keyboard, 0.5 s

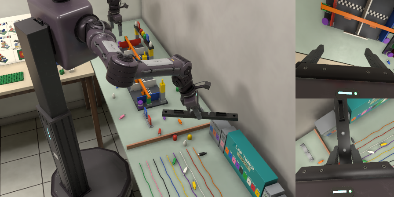R 200 961 1035, 40 92 -5, -12 0 -99, 31. L -232 989 1878, 0 100 0, 51 0 -86, 110. Base. Camera 1963, -2 64 77, 100 3 0

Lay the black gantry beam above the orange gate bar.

R> a35 r1 w87 q21 x12
